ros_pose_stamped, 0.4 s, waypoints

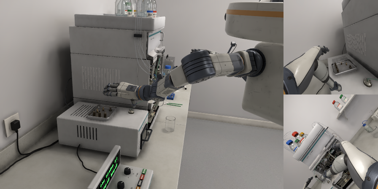R 540 -93 431, -8 99 8, 99 7 10, 96, tips 15 -12 123, 21 106 124, 4 106 125, -13 107 122, -28 104 102. L 424 490 285, 68 2 -73, -53 -66 -52, 96, tips 15 23 116, 21 -116 118, 4 -118 118, -12 -118 115, -27 -112 97. Camera -463 939 661, 80 -50 -34, -52 -85 4
right_pose: {position: {x: 0.5402, y: -0.0930, z: 0.4310}, orientation: {x: -0.434, y: -0.519, z: -0.526, w: 0.515}}
right_gripper: {position: 0.0960}
right_thumb: {thumb_x: 0.0149, thumb_y: -0.0120, thumb_z: 0.1231}
right_index: {index_x: 0.0211, index_y: 0.1056, index_z: 0.1242}
right_middle: {middle_x: 0.0039, middle_y: 0.1063, middle_z: 0.1253}
right_ring: {ring_x: -0.0126, ring_y: 0.1067, ring_z: 0.1216}
right_little: {little_x: -0.0282, little_y: 0.1043, little_z: 0.1022}
left_pose: {position: {x: 0.4239, y: 0.4901, z: 0.2851}, orientation: {x: -0.850, y: 0.377, z: -0.331, w: 0.161}}
left_gripper: {position: 0.0960}
left_thumb: {thumb_x: 0.0152, thumb_y: 0.0232, thumb_z: 0.1165}
left_index: {index_x: 0.0211, index_y: -0.1164, index_z: 0.1180}
left_middle: {middle_x: 0.0041, middle_y: -0.1176, middle_z: 0.1184}
left_ring: {ring_x: -0.0124, ring_y: -0.1176, ring_z: 0.1146}
left_little: {little_x: -0.0274, little_y: -0.1121, little_z: 0.0966}

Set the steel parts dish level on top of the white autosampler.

right_pose: {position: {x: 0.5402, y: -0.0931, z: 0.4310}, orientation: {x: -0.434, y: -0.519, z: -0.526, w: 0.515}}
left_pose: {position: {x: 0.4019, y: 0.4828, z: 0.2991}, orientation: {x: -0.821, y: 0.364, z: -0.398, w: 0.189}}
left_thumb: {thumb_x: 0.0151, thumb_y: 0.0241, thumb_z: 0.1168}
left_index: {index_x: 0.0212, index_y: -0.1164, index_z: 0.1180}
left_middle: {middle_x: 0.0042, middle_y: -0.1182, middle_z: 0.1187}
left_ring: {ring_x: -0.0124, ring_y: -0.1182, ring_z: 0.1146}
left_little: {little_x: -0.0273, little_y: -0.1145, little_z: 0.0950}
